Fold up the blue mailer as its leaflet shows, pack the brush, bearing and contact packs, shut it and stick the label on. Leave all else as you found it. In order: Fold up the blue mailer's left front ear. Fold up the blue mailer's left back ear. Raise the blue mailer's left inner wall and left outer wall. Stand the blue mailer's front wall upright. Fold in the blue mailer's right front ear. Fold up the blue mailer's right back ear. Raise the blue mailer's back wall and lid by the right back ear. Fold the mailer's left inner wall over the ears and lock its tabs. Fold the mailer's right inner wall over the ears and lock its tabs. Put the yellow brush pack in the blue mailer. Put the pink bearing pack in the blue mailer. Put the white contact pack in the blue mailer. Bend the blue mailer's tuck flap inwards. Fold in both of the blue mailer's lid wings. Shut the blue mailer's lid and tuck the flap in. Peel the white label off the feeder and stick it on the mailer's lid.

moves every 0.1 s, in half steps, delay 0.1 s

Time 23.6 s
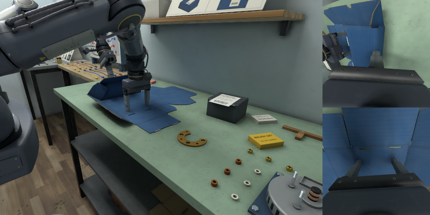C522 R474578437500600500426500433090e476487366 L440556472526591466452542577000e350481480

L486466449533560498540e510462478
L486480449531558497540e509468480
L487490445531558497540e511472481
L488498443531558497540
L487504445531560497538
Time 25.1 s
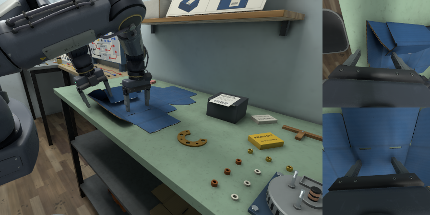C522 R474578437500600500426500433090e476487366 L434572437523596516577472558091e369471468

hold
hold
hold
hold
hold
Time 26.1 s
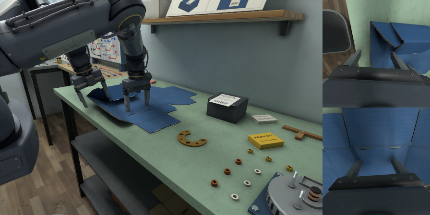C522 R474578437500600500426500433090e476487366 L431570436520597515576475560090e369470467

L467490477
L463494477e488488497
L463496477e489490498
L476498486
hold
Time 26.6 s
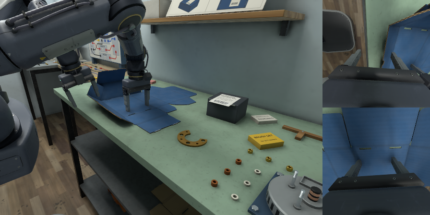C522 R474578437500600500426500433090e476487366 L422568430519597515575476561090e366466466

hold
hold
hold
R497518498507498507500 L522504517
R497516498515498513500 L544508535
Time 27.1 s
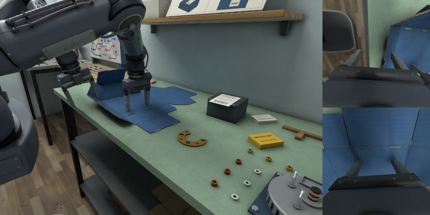C522 R474578437500600500426500433090e476487366 L422568430519597515575476561090e365466465

R497516498519498515500 L554508544
R497516498517498514500 L552506545
R496516499512498508500 L547498542e509522511
L540488534502500501500e509518508
L535480531502500508500
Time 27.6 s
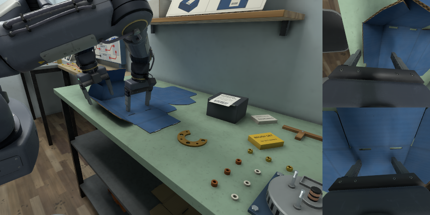C522 R474578437489599513426500433090e481489358 L436569441518597515575477561090e368471468

L531480529500498517500
L531494529497498522500
L529510529494498523500
L522532525494498520500
L518552524492498516500
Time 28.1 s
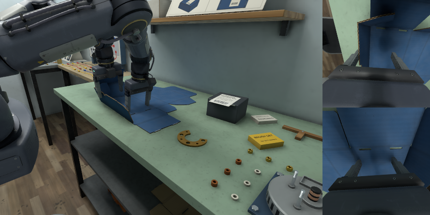C522 R474578437489599512426500433090e481489358 L444566449500599512577493563090e376477468

L513550516493500510500
L510542507495500507500
L508538498498498503500
L508534496499498502500
L502522497e508522503
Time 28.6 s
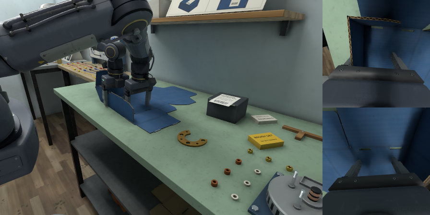C522 R474578437489599512426500433090e481489358 L447578451491599506577503564089e384488469

R496518499 L502522497e507522505
hold
hold
R496486499503500499460
R496454495501500498460
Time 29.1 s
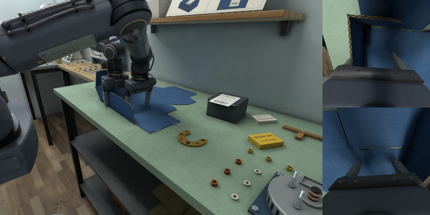C522 R474578437489599512426500432090e481490358 L447578451493599508577500564088e384488469

R502426472496502495460e490452469 L498520496
R505418443491504492500
R508424421485506490500
R504432406483506489460
R488450397487506491460
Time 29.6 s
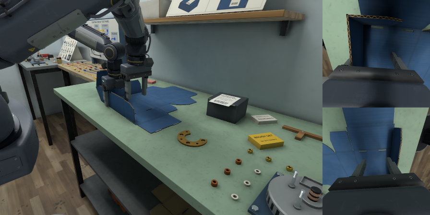C522 R475559424496600505424501435055e477476349 L448578451493599508577500564089e384488469

R472472396492504494460
R462502404497502493460e474456429
R458532420504500491465
R470568455511500483500
R488588489516500480500
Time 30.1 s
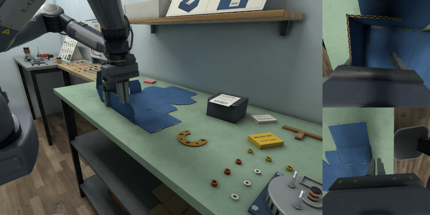C522 R467559399506600504423507437000e470462331 L448578451493599508577500564089e384488469

R514572519516498484500
R540542534508498491500
R551516547502500497500
R547504556499500502500e526538530
R529500564493500507500e525544541
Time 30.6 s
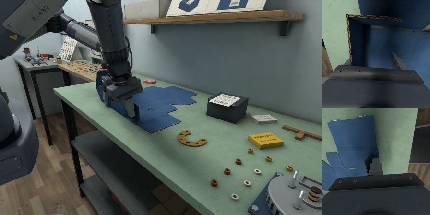C522 R474573407515598512424519438000e473467338 L448578451494599508577500564089e384488469

R510500570488502514500
R486500570486500520500
R469500563486500524500
R451500551492498533500
R438498538499498538500
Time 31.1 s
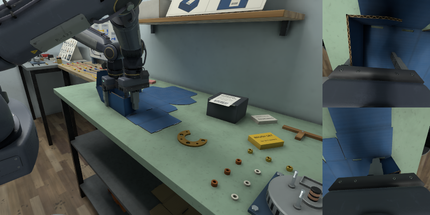C522 R472573425497600501423498437000e478479352 L448578451493599508577500564089e384488469

R440498517502498533500
R453498505503498521500
R503498499502500501500e505508496
R553498500498502484500e500500500
R587490504496506473500
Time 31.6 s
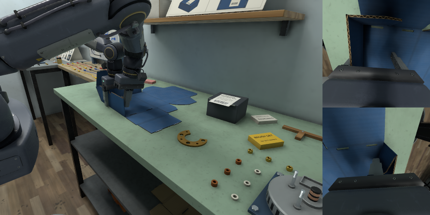C522 R465572428481598501425486436000e480486355 L448578451494599508577500564089e384488469

R598480506496512471500
R589482500497534476500
R574490490497556486500
R562496487499568494500
R555500484499572497500
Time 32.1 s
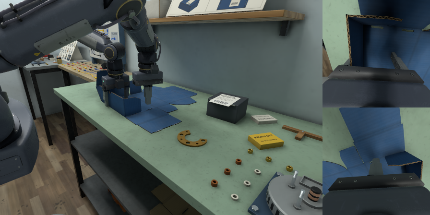C522 R488569428500600500407500463000e478482356 L448578451494599508577500564089e384488469

R547504484500572500500e505504493
R548504487500574500500e505508496
R550506490500574500500e503510502
R551508496500572500500e502512511
R551510503500570500500e502518518
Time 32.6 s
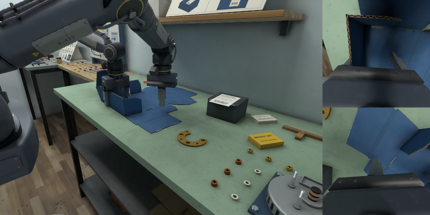C522 R502570425500600500405500530000e479483356 L448578451494599508577500564089e384488469

R550514508501570498500e502524526
R544522510499562497500e502530526
R535528509500550500500
R521520505500530500500
hold
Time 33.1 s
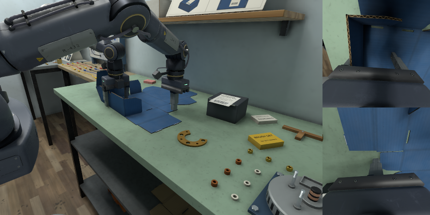C522 R513576427500600500435500576000e479490361 L448578451494599508577500564089e384488469

R500498500
hold
R500500500
R503512499
R505522503
R498516511
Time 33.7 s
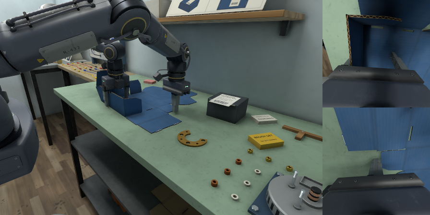C522 R514578427500600500437500577000e480491362 L448578451494599508577500564089e384488469

R486504517
R484502516
R492500509
R492492509
R492480509
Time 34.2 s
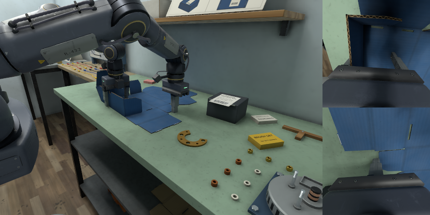C522 R514579429501600499437501577000e479493365 L448578451494599508577500564089e384488469

R488470511
R485464514
R479458520
R473452530
R461462543
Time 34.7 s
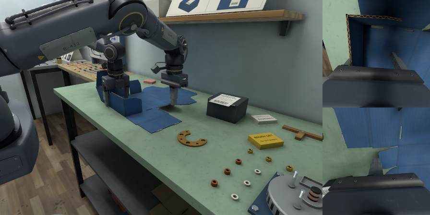C522 R512570431501600499437502577000e477489365 L448578451493599509576500564089e384488469

R453480555
R447498561
R451508558503500502500
R456506550507502505500
R458514547510500510500
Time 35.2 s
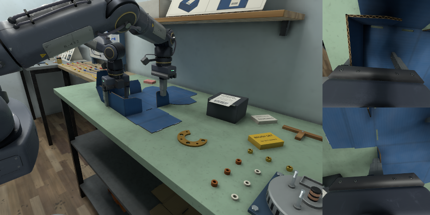C522 R500566445500600500437499577000e472488374 L448578451494599508576499564089e384488469

R465526541514500512500e506530509
R469538535515500510500
R479544524513500509500
R488536514509500508500
R502500497500500500500
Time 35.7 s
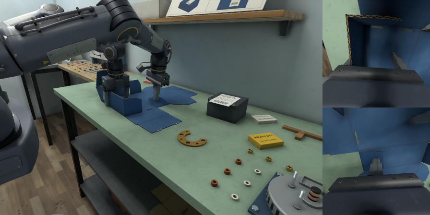C522 R493575454491599511438485577000e473494376 L448578451494599508576499564089e384488469

R514464480491500492500
R519442472490500486500
R517438475492500483500
R512436479497500479500
R505440486503500478500
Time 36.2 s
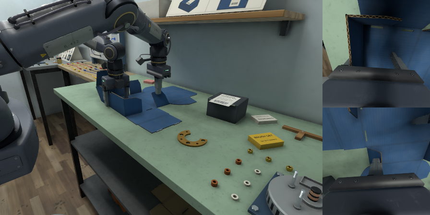C522 R496564449501600506437496577000e471487375 L448578451494599508577499564089e384488469

R503464492
R502486497501500496500
hold
hold
hold
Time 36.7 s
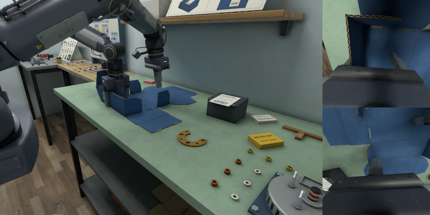C522 R497557448509599507436500577000e469479371 L448578451494599508577499564090e384488469

hold
hold
R500502500
hold
hold
hold
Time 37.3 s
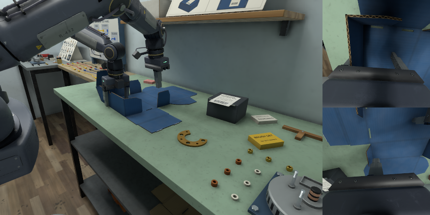C522 R497558448509599507436500577000e469479371 L448578451494599508577499564090e384488469

R502500497498470499540
R506500495495438497540e514516490
R509500494492426497540
R509500494492426497540
R509498494495428497540
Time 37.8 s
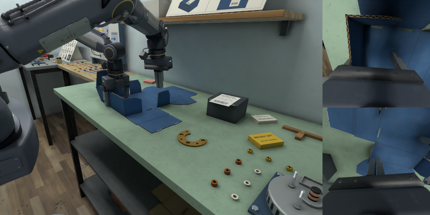C522 R498558447508599507410504543010e471482370 L448578451494599508577499564090e384488469

R508500491495426497540
R507500493492426497540
R509500494492426497540
R508500496492426497530
R507502493494428498500e510518500
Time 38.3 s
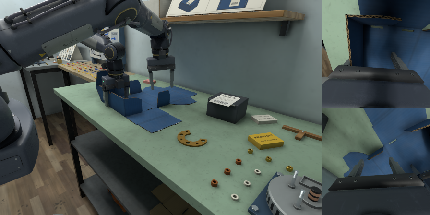C522 R501558446506600506403507475082e473485369 L448578451494599508577499564090e384488469

R506516495492440504500e509532511
R506532495488452511500e504548527
R503548499483472518500
R500550500482492519500
R498536499488500514500
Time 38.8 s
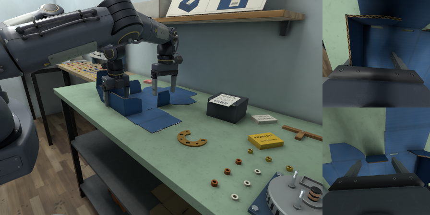C522 R502566445495600495423493437091e474495375 L448578451494599508577499564090e384488469

R499512497497500505500
hold
hold
R490498490
R480496484
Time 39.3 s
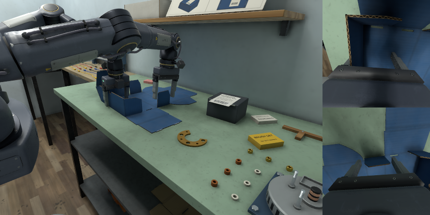C522 R502569444491599492423488437091e472501380 L448578451494599508577499564090e384488469

R477482480
R474470478
R468468476
R465470474
R463476470
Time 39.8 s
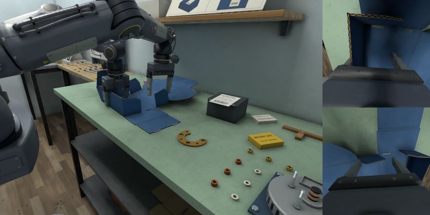C522 R496562440492599493423490437093e475492371 L448578451494599508577499564089e384488469

R459482467
R456490465
R456496465e507482468
R458504466e507490471
R459512467497500505500
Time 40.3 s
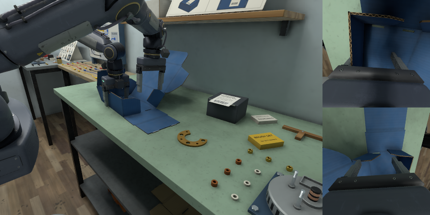C522 R487557432493600494423491437092e476482362 L448578451494599508577499564089e384488469

R464518471498500503500
R469524474499500502500
R474526478499500502500
R479528481499500502500
R487530487502500497500
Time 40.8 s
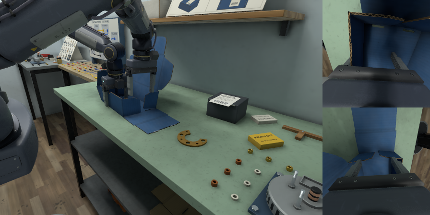C522 R479558426496600497423495437090e476477355 L448578451494599508577499564090e384488469

R496530492505500493500
R501526496502500497500
R501522498499500502500
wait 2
R499520494498500503490
R497518493
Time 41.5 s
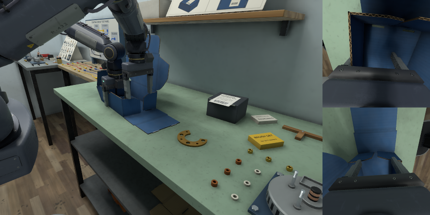C522 R478560425502600501423502437089e475474352 L448578451494599508577499564090e384488469

R496518492
hold
hold
hold
hold
hold
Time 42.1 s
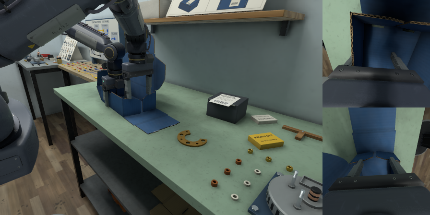C522 R478560425500600500423500437079e475474351 L448578451494599508577500564089e384488469

L485492490495500507461
L477460484
L474420485
L477396491498500503500
L476390503493492503500e458452498
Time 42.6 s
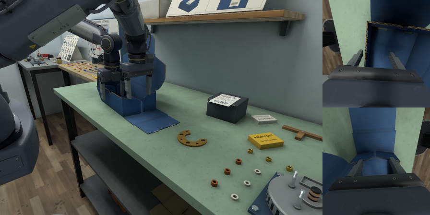C522 R478560425500600500423500437079e475474351 L444567449491599506577503564072e381482468

L476396518487478501500e451462505
L474408542478460500500e444476515
L473426561471444500500e441490523
L470438572467436499500e440502527
L471448575466434501500
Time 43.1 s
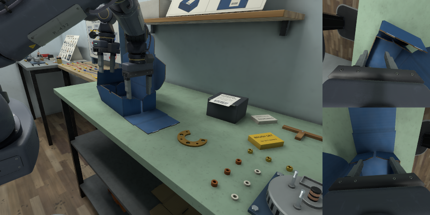C522 R478560425500600500423500437079e475474351 L438542459493599485551516584050e366473470

L472468577466434501500
L470486583467434499500
L468504587467436499500
L470518586467436499500
L475540580467434499500
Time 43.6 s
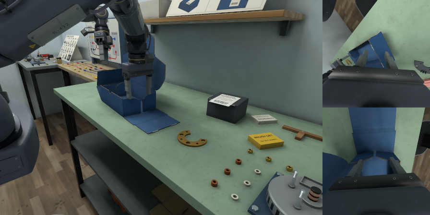C522 R478560425500600500423500437079e475474351 L430537482513588455495546589050e351477477

L482564563468438500500e457560531
L490592537472446498500
L503606507479458498500
L519584476487474501500
L533552455496486502500
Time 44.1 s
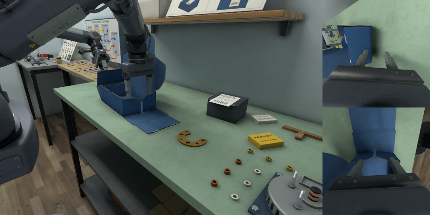C522 R478560425500600500423500437079e475474351 L427558493538575446457566562050e340492485

R499514497500500500500 L542524446
L541510443
L542494446508498503500
L539486449515498506500
L540482455525494505500e527448478
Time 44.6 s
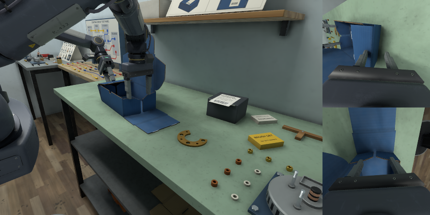C522 R478560425500600500423500437079e475474351 L438562479539577450453564561050e345491484

L541480460534490506500e531436468
L540486467542488507500e542426456
L537494470542490507500e551426450
L521498480527494504500
L507498493
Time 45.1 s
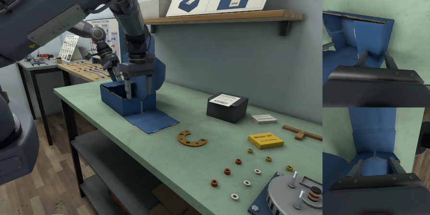C522 R478560425500600500423500437079e475474351 L448559470538591480445539574050e354474475

hold
hold
L502510501515498503500
L506522502530496506500
L506528502536496508500
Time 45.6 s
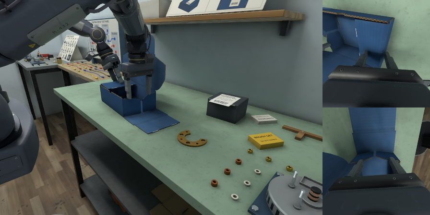C522 R478560425500600500423500437079e475474351 L449560470536593489443531576050e357470472

L507530505536496508500
L504536508535496505500
L503542509532498503500
L499544509523500501500
L495542507515500503500
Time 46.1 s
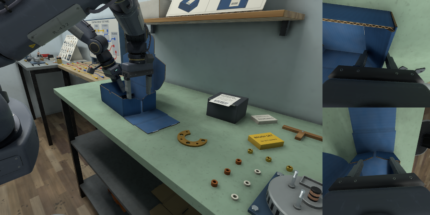C522 R478560425500600500423500437079e475474351 L450570472532593519440504580050e372463459

L495528504
hold
hold
L494500505500500500460
L492502509500498500460e492506512
L488504514500498500460e491506513
